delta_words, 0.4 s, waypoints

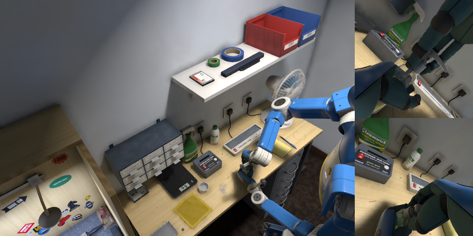R 268 1106 832, -1 100 0, -11 0 99, 19, tips 14 30 124, 22 65 125, 4 64 125. L 295 1164 885, 43 3 90, 90 -8 -42, 0, tips 13 -42 122, 19 -35 76, 5 -33 74. Base. Camera 1975, -6 66 75, 100 9 0

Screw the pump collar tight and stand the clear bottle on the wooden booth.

R away 1 cw 16 close 15t506532486i498478491m501490496 L left 1 near 1 tipaway 0t500493498i500501494m501499496
